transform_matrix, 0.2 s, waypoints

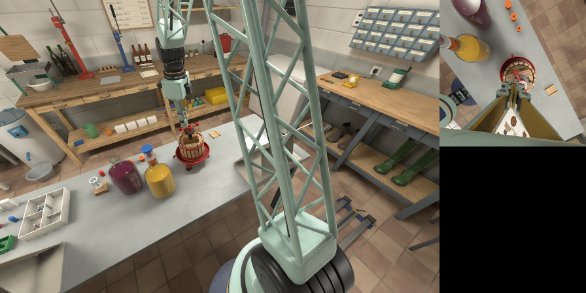R 740 -23 1088, 0 -1 -100, 78 -63 1, 0. Camera 48 169 1589, 62 -36 -69, -50 -86 0
matrix: 0.628 0.778 0.005 0.740 0.779 -0.628 -0.007 -0.023 -0.003 0.008 -1.000 1.088; gripper: 0.000

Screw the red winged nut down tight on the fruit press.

matrix: 0.550 0.835 0.002 0.760 0.835 -0.550 0.005 -0.048 0.005 -0.001 -1.000 1.086; gripper: 0.040
